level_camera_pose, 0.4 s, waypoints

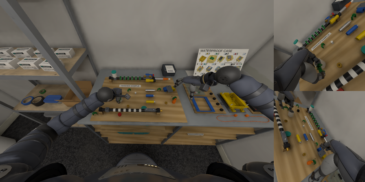R 282 429 355, 0 100 0, -56 0 83, 96, tips 15 -12 123, 21 106 124, 4 106 125, -13 107 122, -28 104 102. L -121 537 370, 0 100 1, -12 1 -99, 13, tips 15 -26 124, 15 -66 125, 6 -43 65, -9 -40 58, -21 -40 52. Base. Head 0 50. Camera 631, 0 77 64, 100 0 0
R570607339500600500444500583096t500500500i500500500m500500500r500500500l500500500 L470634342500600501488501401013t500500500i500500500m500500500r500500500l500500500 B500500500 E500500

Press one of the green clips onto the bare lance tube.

L461636329500600500497500400000t501489497i501510497m500499498r499499499l500499499 E501500
